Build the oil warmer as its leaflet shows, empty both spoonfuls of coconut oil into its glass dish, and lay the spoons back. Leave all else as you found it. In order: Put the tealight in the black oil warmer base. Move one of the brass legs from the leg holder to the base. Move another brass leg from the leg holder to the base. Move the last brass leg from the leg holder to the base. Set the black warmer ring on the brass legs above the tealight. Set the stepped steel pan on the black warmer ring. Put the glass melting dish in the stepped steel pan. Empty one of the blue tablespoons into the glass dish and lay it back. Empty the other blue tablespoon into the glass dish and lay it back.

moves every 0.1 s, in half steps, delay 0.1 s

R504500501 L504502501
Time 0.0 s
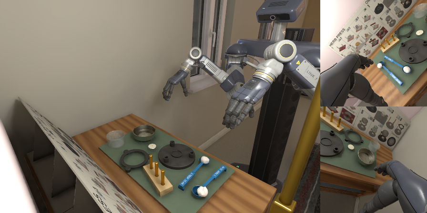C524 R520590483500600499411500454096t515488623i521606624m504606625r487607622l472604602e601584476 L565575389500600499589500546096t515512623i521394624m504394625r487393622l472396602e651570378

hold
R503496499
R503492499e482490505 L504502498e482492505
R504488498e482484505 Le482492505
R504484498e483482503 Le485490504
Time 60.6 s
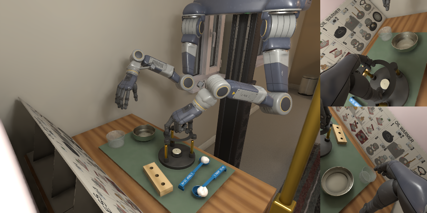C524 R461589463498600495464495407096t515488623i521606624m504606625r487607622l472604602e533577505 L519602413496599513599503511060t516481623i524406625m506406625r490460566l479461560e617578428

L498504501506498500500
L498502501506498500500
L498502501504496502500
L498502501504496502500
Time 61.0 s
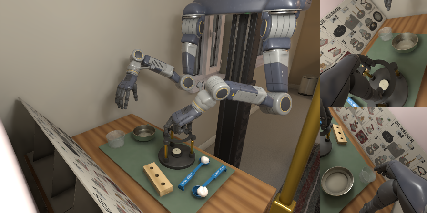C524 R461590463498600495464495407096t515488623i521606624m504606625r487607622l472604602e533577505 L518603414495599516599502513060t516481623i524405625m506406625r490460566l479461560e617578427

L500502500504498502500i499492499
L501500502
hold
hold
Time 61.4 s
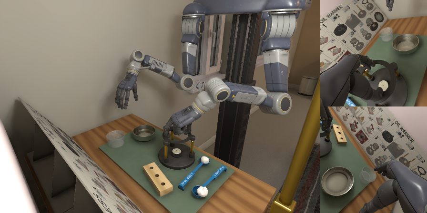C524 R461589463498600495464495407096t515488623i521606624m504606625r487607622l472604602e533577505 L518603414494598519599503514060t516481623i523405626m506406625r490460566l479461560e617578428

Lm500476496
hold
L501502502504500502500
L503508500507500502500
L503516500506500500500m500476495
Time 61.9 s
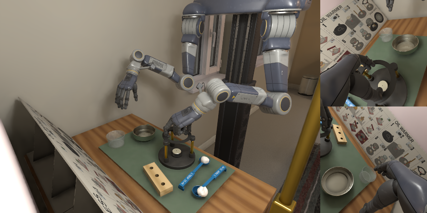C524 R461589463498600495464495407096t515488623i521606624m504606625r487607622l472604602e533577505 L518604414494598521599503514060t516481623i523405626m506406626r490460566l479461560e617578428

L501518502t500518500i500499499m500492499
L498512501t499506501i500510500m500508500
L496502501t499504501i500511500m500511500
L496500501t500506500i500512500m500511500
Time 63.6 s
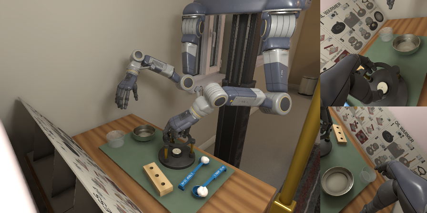C524 R461589463498600495464495407096t515481620i521612621m504612623r487610620l472605602e533577505 L515607413494597522599503514050t515486624i524421625m506421625r490460566l479461560e616578427

Rt503486488i500514487m500511490r500515489l498516485
Rt500493492i500508491m500509492
Rt501497496r500506494l500505494
Rt498499499l500504496
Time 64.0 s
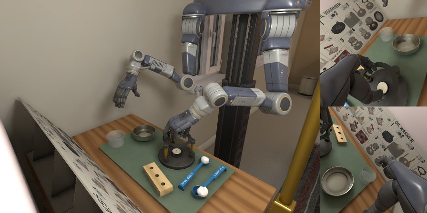C524 R461589463498600495464495407096t516464607i521629608m504628610r487627608l470620589e533577505 L515607413494597522599503514050t515486624i524421625m506421625r490460566l479461560e616578427

L501496502
R507500496500502500500t499500500l499504495 L501484502
R515504493500504500500t500504504i500495505m500496504r500496504l501496504 L505468496
R526526484500506500500t500511509i500487510m500488510r500488510l502491509 L511458473496498501500
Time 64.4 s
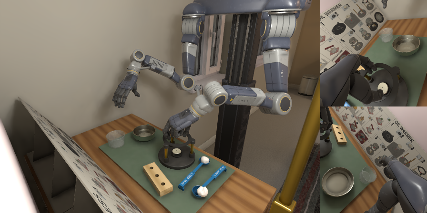C524 R462590462498600495463495407096t515464607i521630607m504630608r487631604l470624585e534578505 L515605413494597522599503514050t515486624i524421625m506421625r490460566l479461560e616577426

R536550478500508500500t500512509m500488510r500488510 L519458445492494499500
R544564471500510500500t500509506m500495504r500494504l501498502 L524464423487490497500e505484462
R547568469500512500500t500502502i500498501r500497502l500499501 L528472409485488497500
R545568470500510500500t500504501i500494502m500497500 L528474403485488497500
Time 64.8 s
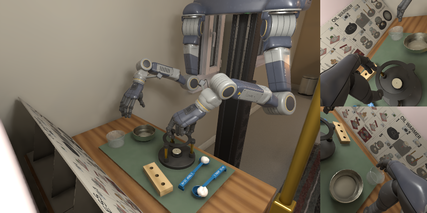C524 R470601457498600496457495410096t515476616i521617617m504619617r487619614l472616593e541580514 L519597400494599515598504520050t515486624i524421625m506421625r490460566l479461560e616575421

R541560474500510500500t500498498i500500501m500498501 L530476405485488497500
R529546481498508501500t500500499i500501500m500498502 L526476410485490497500
R519530489498504501500t500504502i500498501m500499501 L524478417486490499500
R510514497t501516507i500491504m500494502 L518484438489492499500
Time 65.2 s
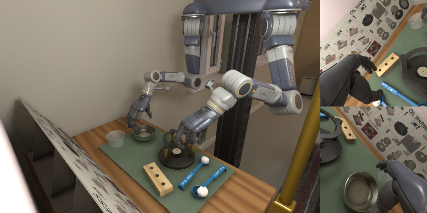C524 R477613451497600496451495413096t515477616i521616618m504618618r487618615l472615594e547582525 L525592378495600503596504527050t515486624i524421625m506421625r490460566l479461560e617572414

Rt500499500i500501499m501500500 L513490460
Rm500502500 L509494482497498500500
hold
L500498503
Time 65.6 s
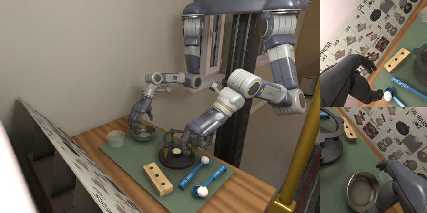C524 R478614451497600496451495413096t515479617i521615618m504617619r487618615l472615594e547582526 L527590370495600499595505530050t515486624i524421625m506421625r490460566l479461560e618570411

Ri500501500
R501500502t500501501i500499501m500499501r500498501l500498502
R500510503t500503501i500499500m500498500
R500520503t500501501i500499501m500499501r500499501
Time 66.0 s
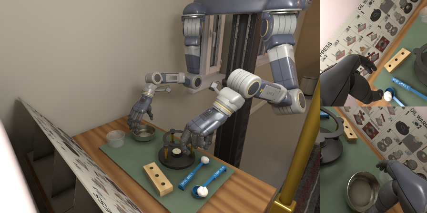C524 R478614451497600495451495413096t515477617i521616618m504617620r487617615l472614595e547582526 L527590370495600499595505530050t515486624i524421625m506421625r490460566l479461560e618570411

R500530503t500502501m500499501
R498536501t500505502i500497501m500498500
R500532503t500499500i500499501m500499500
R500524503t500502501i500496503m500496503r500495503l500496503
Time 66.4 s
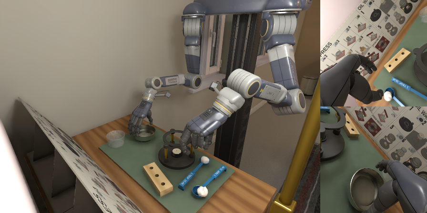C524 R478621451497600496451495413096t515481619i521614619m504615620r487617616l472613596e547582527 L527590370495600499595505530050t515486624i524421625m506421625r490460566l479461560e618570411

R501514502t500509505i500491506m500490506r500487505l500490507
Ri500487506m500488505r500487505l500490507
R501500502t500511504i500496502m500494502r500490503l500494504
Rt501506501i500496501m500502499r500498501
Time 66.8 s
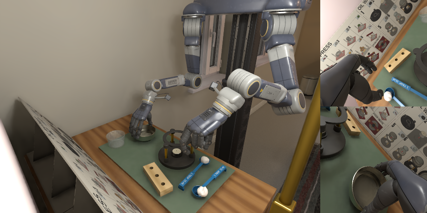C524 R477624451497600495451495413096t514482621i521610623m504607625r488604621l472603603e547582528 L527590370495600499595505530050t515486624i524421625m506421625r490460566l479461560e618570411

Rt501511503i500494502m500501499r500501500
Rt501513503i500491503m500498500
R501498502t500511503
R501488502t500511503i499489504m500496501r500499500l500499500
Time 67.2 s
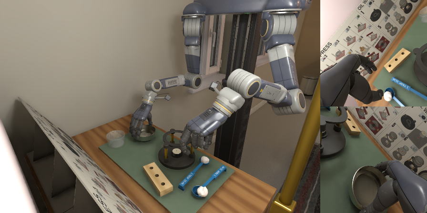C524 R477624451497600495451495413096t515486622i521611622m504608624r487604622l472603603e547582528 L527590370495600499595505530050t515486624i524421625m506421625r490460566l479461560e618570411

R501478502
R500474500
R501474502
R501484502t500513504i500490502m500490501r500496500l500497502
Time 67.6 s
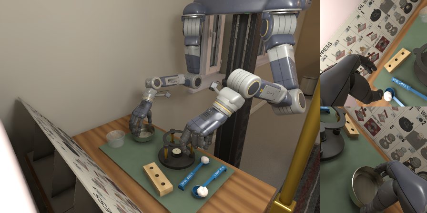C524 R477620451497600495451495413096t515493624i520601626m504606625r487603622l472601603e547582528 L527590370495600499595505530050t515486624i524421625m506421625r490460566l479461560e618570411

Rt500499500i501500499m500495500r500498500l500500501
Ri501502499l501499501
Rt500494498m500501500
hold
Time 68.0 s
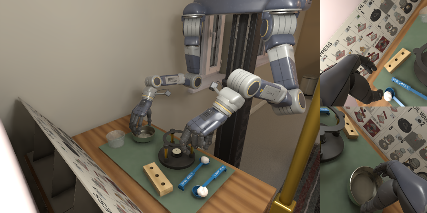C524 R477618451497600496451495413090t515495624i521599625m504600625r488601622l472600605e547582527 L527590370495600499595505530050t515486624i524421625m506421625r490460566l479461560e618570411

Rt500499500
hold
Ri500502500r500497500
Rt500498500i501504500m501502500r500478497l501488504
Rt500496499i502503499m502504500r501447477l504459501
Rt500496499i502503499m502505500r502446453l507441478
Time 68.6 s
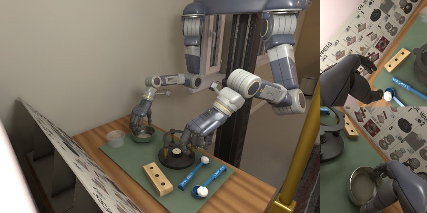C524 R477618451497600496451495413094t515492624i522603625m504601625r488593621l473597606e547582527 L527590370495600499595505530050t515486624i524421625m506421625r490460566l479461560e618570411

Rr502468451l505456455
Rm501502500r502492473l502482458
Rl500499480
Rr500500498l500501493
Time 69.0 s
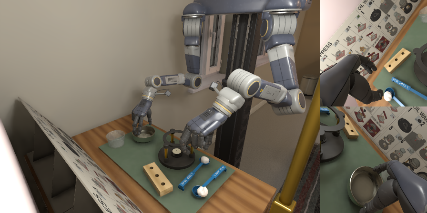C524 R477618451497600496451495413096t515488623i523603625m506606625r490540570l479537568e547582527 L527590370495600499595505530050t515486624i524421625m506421625r490460566l479461560e618570411

R501496502r500500496l501501496 L500496506
R500490503500496500500r500500498l501500498 L495492512498506501500
R498484504498488501500t500505501i500495500m500494500r500500498l500500499 L488490523498512501500t500494500i500506500m500506500
R495488507497480503500t500511501i500489500m500488500 L481498537498516501500t500491500i500509500m500509500
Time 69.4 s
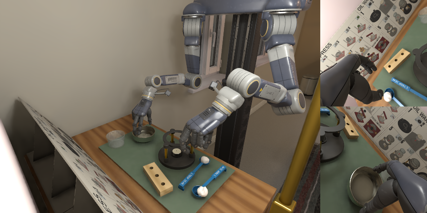C524 R477618451497600496452495412096t515488623i523603625m507606625r490540567l479539560e547582527 L527589371495600499596506528050t515486624i524421625m506421625r490460566l479461560e618570411

R492496509498474504500t500512501m500488500 L476506546497520503500t500489499i500505499m500504499r500500499l500500499
R493500511498468504500t500512500i501495498m500488500 L472510550497524503500t500498500i500503500m500503500r500499500l500500499
R492498509497466505500t500512500i501492499m500488500 L472510550497524503500t500498500i500504500m500504500l501500500
R491498511497466505500t500512500i500488500m500488500 L473510549497522503500t500499501m500504501l500500501
